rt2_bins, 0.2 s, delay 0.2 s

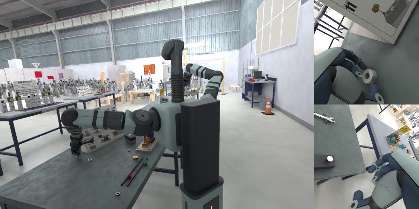R 509 -408 314, 0 0 -100, 98 -20 0, 26, tips 13 13 91, 13 66 91, 5 37 62, -8 34 55. L 521 467 4, 1 0 -100, -99 -16 -1, 21, tips 13 -16 90, 14 -63 92, 5 -37 63, -8 -34 56. Base. Camera -604 525 518, 84 -51 -19, -53 -85 -6

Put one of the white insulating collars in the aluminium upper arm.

0 128 128 128 128 128 128 173 128 128 128 128 128 128 128 128 128 128 128 128 128 128 128 128 128 128 217 128 128 128 128 131 128 128 128 128 128 128 128 128 128 128
